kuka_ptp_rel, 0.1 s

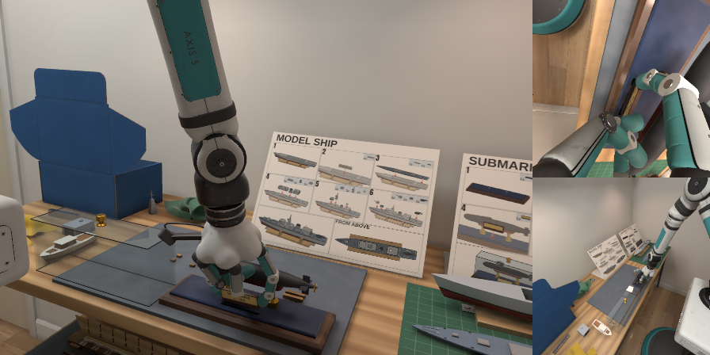R joints 25 32 131 25 7 -17, 454 -167 62, 20 -3 -98, 83 -53 19, 107, tips 0 29 99, 41 -15 149, 67 92 132, -25 33 149, 15 5 118. Torso joints 757. Camera -43 -455 421, 87 43 -26, 45 -89 5

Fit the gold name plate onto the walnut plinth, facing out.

PTP_REL {A1 -0.02, A2 0.26, A3 0.01, A4 0.94, A5 -0.24, A6 -0.92}
GRIP(91.8)
